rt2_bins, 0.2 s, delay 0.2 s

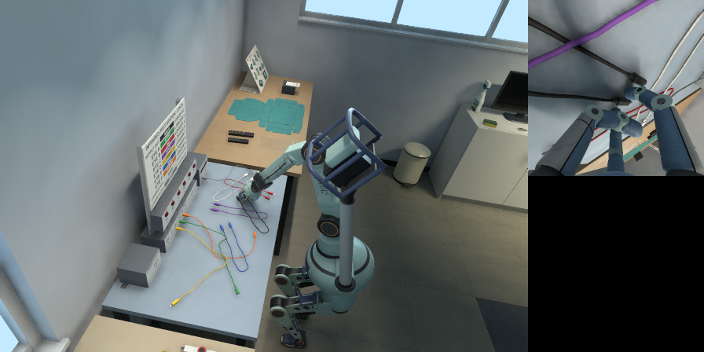R 400 -202 11, 33 -41 -85, 54 -66 53, 33, tips 0 27 107, 20 10 148, -21 12 148. Base. Camera 212 1174 1236, 6 -79 -61, -98 -16 10

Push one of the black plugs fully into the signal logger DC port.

0 128 128 128 128 128 128 207 128 128 128 122 125 129 134 125 129 128 128 128
